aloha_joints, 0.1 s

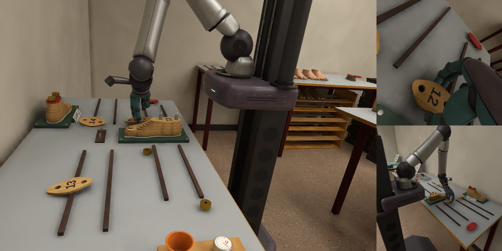R joints 10 48 22 120 107 -56 -24, 398 -58 30, -11 0 -99, 7 -100 -1, 49, tips 15 14 124, 24 77 125, 7 77 125, -10 40 65, -22 39 59. Torso joints 696. Base. Camera 458 899 378, -25 -90 -35, -97 23 10
[0.183, 0.840, 0.381, 2.087, 1.862, -0.973, -0.426, 0.51, 0.015, 0.014, 0.124, 0.024, 0.077, 0.125, 0.007, 0.077, 0.125, -0.010, 0.040, 0.065, -0.022, 0.039, 0.059, 0.696, 0.000, 0.000, 0.000]

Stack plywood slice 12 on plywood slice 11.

[0.196, 0.693, 0.403, 2.253, 1.661, -0.867, -0.521, 0.34, 0.016, 0.030, 0.122, 0.023, 0.069, 0.124, 0.006, 0.068, 0.123, -0.010, 0.040, 0.062, -0.021, 0.040, 0.056, 0.697, 0.000, 0.000, 0.000]
